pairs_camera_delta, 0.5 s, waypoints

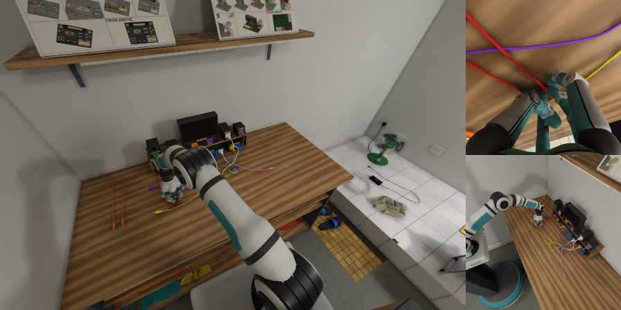R -314 237 990, 7 81 58, 47 48 -74, 22, tips 0 28 101, 21 -7 146, 10 11 148, -10 10 148, -22 -7 147. Base. Camera 865, 0 -73 -68

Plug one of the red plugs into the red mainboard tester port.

position x=+0 y=-20 z=-19 grip=-15 thumb thumb_x=+0 thumb_y=+0 thumb_z=+0 index index_x=+0 index_y=+0 index_z=+0 middle middle_x=-8 middle_y=-2 middle_z=-4 ring ring_x=+8 ring_y=-2 ring_z=-3 little little_x=+0 little_y=+0 little_z=+0 | base forward=+0 left=+0 turn_left=+0.0
